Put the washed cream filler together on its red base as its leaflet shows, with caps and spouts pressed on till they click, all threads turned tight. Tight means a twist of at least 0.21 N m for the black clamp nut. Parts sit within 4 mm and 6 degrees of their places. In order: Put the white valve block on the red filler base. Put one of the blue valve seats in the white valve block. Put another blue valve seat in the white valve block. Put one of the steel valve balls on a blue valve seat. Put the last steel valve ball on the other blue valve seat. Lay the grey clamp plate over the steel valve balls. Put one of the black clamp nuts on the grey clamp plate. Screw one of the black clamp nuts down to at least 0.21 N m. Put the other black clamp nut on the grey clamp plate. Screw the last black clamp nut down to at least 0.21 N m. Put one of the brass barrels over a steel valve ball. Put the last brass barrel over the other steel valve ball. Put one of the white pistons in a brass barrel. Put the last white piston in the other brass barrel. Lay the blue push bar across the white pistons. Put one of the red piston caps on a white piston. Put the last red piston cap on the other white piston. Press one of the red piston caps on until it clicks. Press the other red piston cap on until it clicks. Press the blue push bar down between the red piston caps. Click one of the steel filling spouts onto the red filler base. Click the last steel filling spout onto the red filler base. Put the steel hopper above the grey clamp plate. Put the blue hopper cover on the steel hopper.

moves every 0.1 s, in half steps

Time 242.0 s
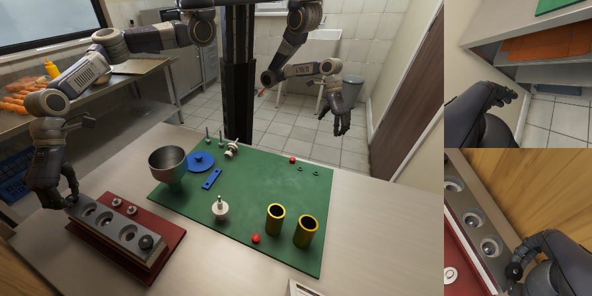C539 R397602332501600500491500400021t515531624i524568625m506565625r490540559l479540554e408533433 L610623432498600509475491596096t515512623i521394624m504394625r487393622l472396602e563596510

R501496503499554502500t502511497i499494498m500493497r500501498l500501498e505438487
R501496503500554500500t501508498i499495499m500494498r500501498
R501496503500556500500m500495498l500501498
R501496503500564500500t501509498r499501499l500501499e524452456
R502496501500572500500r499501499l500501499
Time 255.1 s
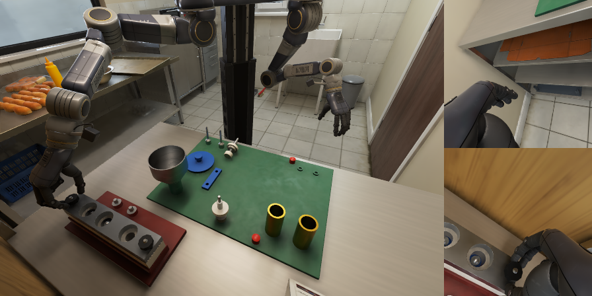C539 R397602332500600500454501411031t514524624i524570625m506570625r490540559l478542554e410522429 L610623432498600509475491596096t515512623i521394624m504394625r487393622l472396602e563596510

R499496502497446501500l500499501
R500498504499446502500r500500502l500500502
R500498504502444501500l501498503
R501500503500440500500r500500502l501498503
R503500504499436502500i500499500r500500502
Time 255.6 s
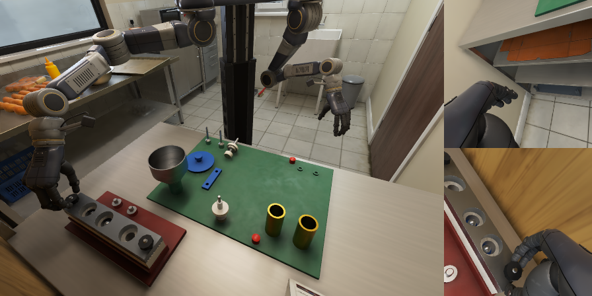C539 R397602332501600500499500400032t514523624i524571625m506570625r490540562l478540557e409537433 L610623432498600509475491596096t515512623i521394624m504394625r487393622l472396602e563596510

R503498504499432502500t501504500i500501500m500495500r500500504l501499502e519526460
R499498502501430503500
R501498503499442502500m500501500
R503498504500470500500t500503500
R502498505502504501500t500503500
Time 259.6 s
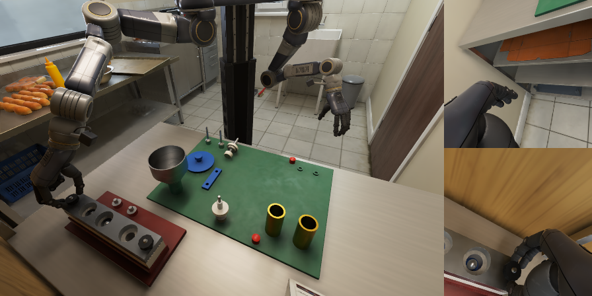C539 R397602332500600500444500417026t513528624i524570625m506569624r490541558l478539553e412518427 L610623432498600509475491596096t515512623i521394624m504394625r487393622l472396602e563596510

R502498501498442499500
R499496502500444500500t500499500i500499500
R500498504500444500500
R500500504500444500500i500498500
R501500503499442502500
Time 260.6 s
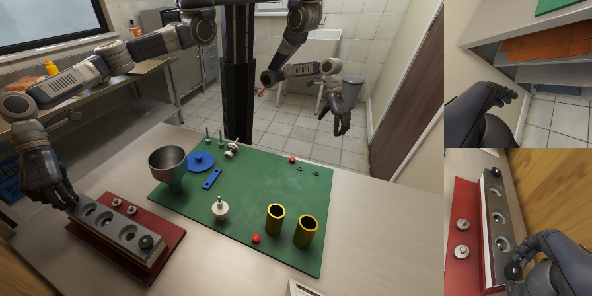C539 R397602332501600499550499413025t515529625i524571625m506568626r491540565l479539559e414541422 L610623432498600509475491596096t515512623i521394624m504394625r487393622l472396602e563596510

Rt501506498i500495499m500497498r500500499l500500499
Rt501512496i499492499m500493498r500500497l500500497
Rt501515495i499491498m500491497
Rt502521492i498488497m500487495r500500497l501500497
Rt504530487i498483495m499483493r500500497
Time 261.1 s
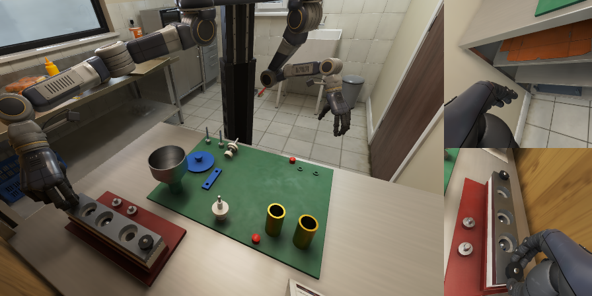C539 R397602332500600499554499416021t515532623i524569625m506567625r491540562l479539556e415541420 L610623432498600509475491596096t515512623i521394624m504394625r487393622l472396602e562596510

R500496504502514501500l501501498
R500496504502540501500t504531486i498482495m500483493r499500497l500500498e475492546
R500496504499558502500t503525490i498486496m501486495l500500498
R500496504499564502500t503523491i498488496m501488495r500501497l500500498
R500496504500562500500t503526489i497486495m500485494r500501498l500501498e483462536
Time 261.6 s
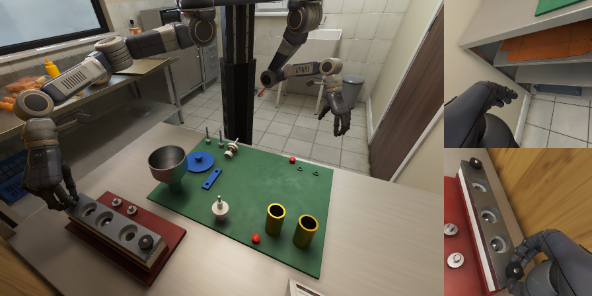C539 R397602332500600500520500402020t515532623i525568625m506567625r490540558l479540553e410539431 L610623432498600509475491596096t515512623i521394624m504394625r487393622l472396602e563596510

R500496504500556500500t504529487i497484495m500484493
R500496504500552500500t504531486i497483495m499483493r500501499l500501499
R501496503499552502500l500501499e502440492
R499494502499550502500r500501499
R498494504500548500500t504525490i497486496m500486494r499501499l500501499e513442471
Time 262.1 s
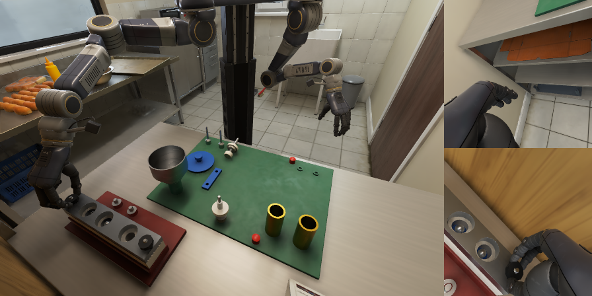C539 R398602332500600500471500404019t515532623i525568625m505566625r490542557l478541551e409525431 L610623432498600509475491596096t515512623i521394624m504394625r487393622l472396602e563596510

R498496504500540500500t503524490m501487495r499501499
R498496504500522500500t503528488i497484495m501486494r499502499
Rt503531486i497483494m500484493
Rr500501500
hold
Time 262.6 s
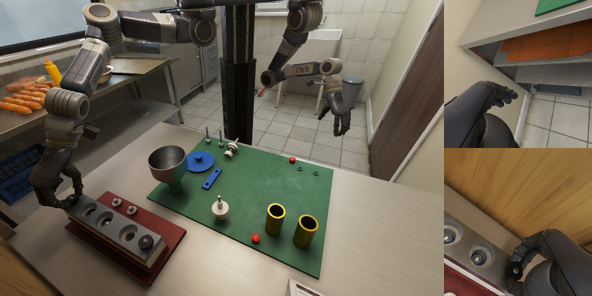C539 R398602332500600500454500411020t516532623i525568625m506566625r490543555l478542551e411519428 L610623432498600509475491596096t515512623i521394624m504394625r487393622l472396602e563596510

Rt501518494i498490498m500491497
Rt500502500i500499500m501499500
Rt500499500i500502500m501501500
R498496504t500498500i500502500m500503500
Rt499497500i500503500m500503500
hold
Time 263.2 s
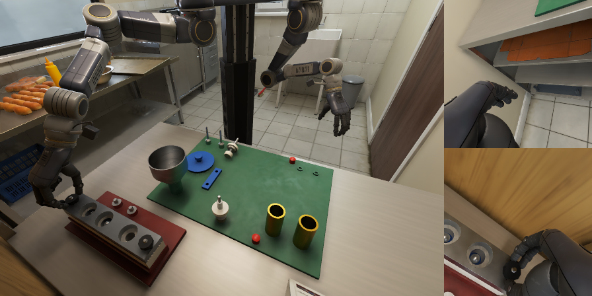C539 R397602333500600500454500411027t516528624i525572625m506569625r490543556l478542551e411519428 L610623432498600509475491596096t515512623i521394624m504394625r487393622l472396602e563596510

Rm500501500
Rt500496500i499499500r500500503l500499501
R504498502500490500500t499496500i499498500r500498506l501498505
R502498501500472500500r500496505l500498504
R501498503500458500500r500498505l501498506
R500498504497452501500r500499503
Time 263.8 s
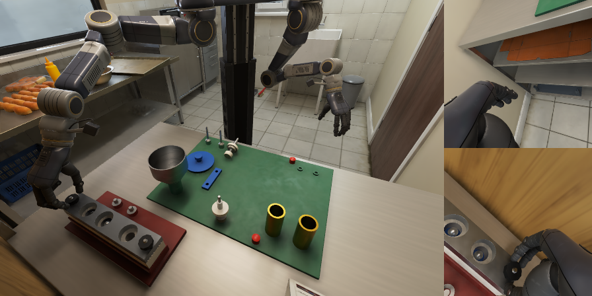C539 R397602332500600501471501404032t515524624i524571625m506570625r490540562l478540555e409524431 L610623432498600509475491596096t515512623i521394624m504394625r487393622l472396602e563596510

R501498503497450501500e494550515
R501498503500448500500r500500502
R501498503500446500500
R501500503499442502500
R501498503501438503500t500504500m500495500r500500501l500500501
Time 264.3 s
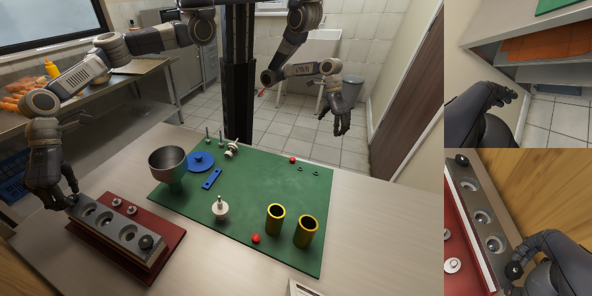C539 R397602332501600500520499402032t515524624i524571626m506570625r490540565l479539558e410538431 L610623432498600509475491596096t515512623i521394624m504394625r487393622l472396602e562595510

R501498503502436501500r500500501
R503498504500446500500t500504500m501500500
R504498505500470500500t500504500m500501499
R502498505501504503500
R502496505501538503500t500503500e473488549
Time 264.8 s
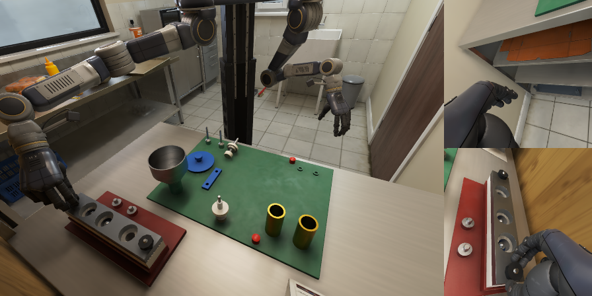C539 R397602332500600500551500414026t515529624i524571625m506570625r490540566l478539559e414541421 L610623432498600509475491596096t515512623i521394624m504394625r487393622l472396602e562595510

R501496507500558500500i499498499m500498499
R500498504498564499500t501514495i499491498m500492497r500500498l501500499
R499498502497560501500t503526489i498485496m500485495r500500497l501500497
R501498503499556502500t504532485i498482495m500483493e490452515
R501496503500554500500m499484494r500500497l501500497
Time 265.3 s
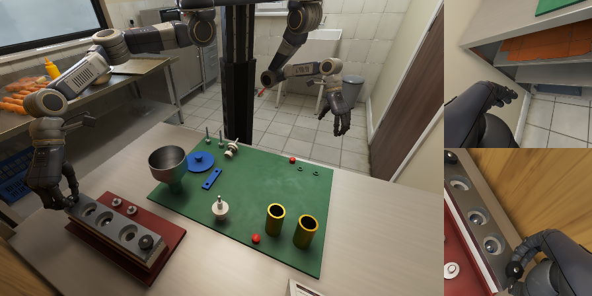C539 R397602333500600500499500400020t515533623i524569625m506568624r490540563l479539557e408533433 L610623432498600509475491596096t515512623i521394624m504394625r487393622l472396602e563596510

R500496500498552499500i497482495m499484494r500500497
R500496500498550499500l501501498e510440478
R499496502500548500500r500500497l500500498
R499496502502540501500
R497496501500522500500m500486494r500501497l500500498
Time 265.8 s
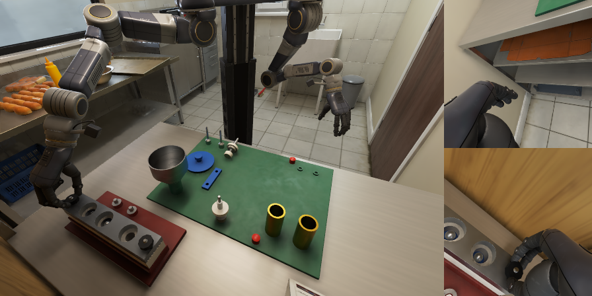C539 R398602332500600500456500410020t515533623i523568625m505566624r490540559l479539554e411518428 L610623432498600509475491596096t515512623i521394624m504394625r487393622l472396602e563596510

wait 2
Rr500501499l500501499
Rt503527488i498485495m500488495
Rt501512496i499494498m500495498
Rt500499500i500501500m500501500r500499500l500499501
Rt500499500i500502500m500502500
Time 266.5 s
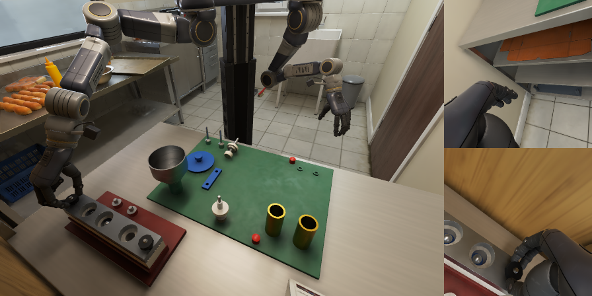C539 R398602332501600500454500411022t516531624i524569625m506567625r490541557l478540552e411518428 L610623432498600509475491596096t515512623i521394624m504394625r487393622l472396602e563596510

Rt500498500i500503500m500503500
Rt499498500i500503500m500503500
Rm500501500
Ri500499500m500499500
R504498502500498500500t500496500i500497500m500499500r500500502l501500502
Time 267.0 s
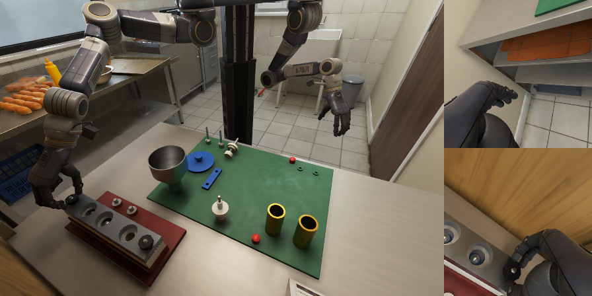C539 R397602332500600500454500411028t515528624i524572625m506570624r490540557l478539552e411518428 L610623432498600509475491596096t515512623i521394624m504394625r487393622l472396602e563596510

R504498502500484500500t500496500i500498500r500501504l501499502
R501498503500464500500t500496500m500501500r500500505l500500505
R500498504500454500500
R500498504499452502500
R501498503499450502500r500500502l501500502e496554512
